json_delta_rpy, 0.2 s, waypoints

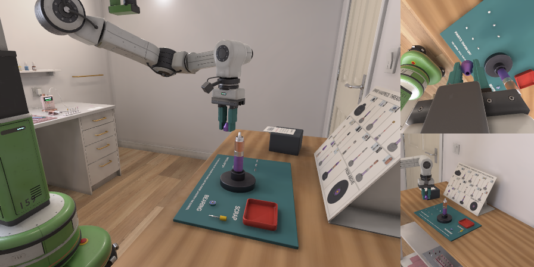R 815 128 141, 0 0 -100, 93 -36 0, 25. Base. Camera 965 -584 340, -31 90 -29, 95 32 0

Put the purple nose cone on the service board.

{"arm": {"position": {"x": -14.0, "y": 28.6, "z": -35.8}, "rotation": {"roll": 0.0, "pitch": 0.0, "yaw": -21.0}, "grip": 0.01}}
